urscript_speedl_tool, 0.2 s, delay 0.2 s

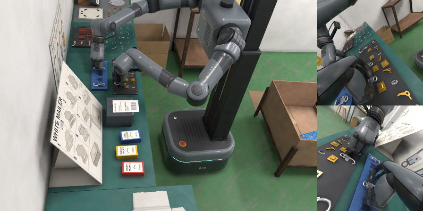R -202 1025 1311, 0 100 1, -4 1 -100, 8, tips 18 28 107, 25 61 109, 6 44 64, -14 42 57. L -83 1031 1213, 0 100 -2, 28 -2 -96, 4, tips 17 -30 108, 25 -58 109, 6 -43 75, -13 -40 66. Camera 1040, 7 69 72, 99 -11 0

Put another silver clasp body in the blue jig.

speedl(in_tool([0.001, -0.001, -0.021, 0.00, 0.00, 0.00]), a=5) # right
rq_move(233) # right
set_thumb([-0.005, 0.006, 0.000]) # right
set_index([0.000, 0.000, 0.000]) # right
set_middle([0.000, 0.003, 0.012]) # right
set_ring([0.001, -0.005, 0.021]) # right
speedl(in_tool([-0.002, 0.001, -0.018, 0.00, 0.00, 0.00]), a=5) # left
rq_move(255) # left
set_thumb([-0.002, -0.005, -0.002]) # left
set_index([-0.003, 0.005, -0.001]) # left
set_middle([0.000, 0.000, -0.013]) # left
set_ring([0.000, 0.000, -0.013]) # left
